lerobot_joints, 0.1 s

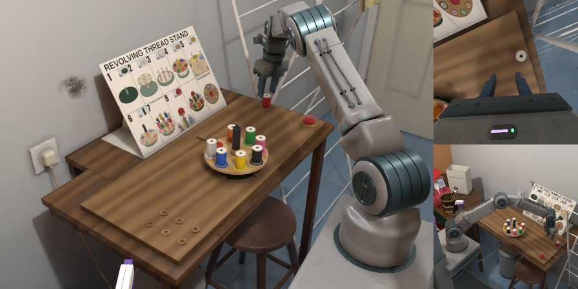R joints 38 56 -20 61 24 59 -37, 541 -503 890, 14 -7 -99, -38 -92 1, 42. Torso joints 487. Camera -14 781 1580, 42 -73 -54, -86 -50 0
{"j1.pos": 37.6, "j2.pos": 56.0, "j3.pos": -20.2, "j4.pos": 60.9, "j5.pos": 23.7, "j6.pos": 58.5, "j7.pos": -36.9, "grip.pos": 38, "t1.pos": 487.4}

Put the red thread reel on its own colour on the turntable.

{"j1.pos": 41.5, "j2.pos": 64.1, "j3.pos": -19.5, "j4.pos": 45.9, "j5.pos": 24.3, "j6.pos": 63.4, "j7.pos": -35.6, "grip.pos": 38, "t1.pos": 487.4}
